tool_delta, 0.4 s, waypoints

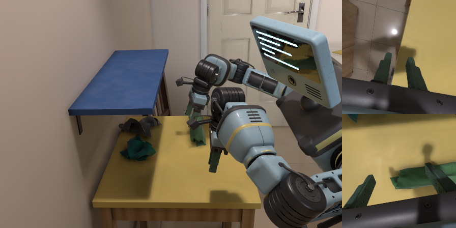R 48 602 1192, -32 95 1, -7 -4 100, 94. L 96 564 813, -18 98 1, 6 0 100, 28. Base. Camera 715, -2 44 90, 100 5 0

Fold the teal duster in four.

R541464514499510516494 L500501500 B500500500
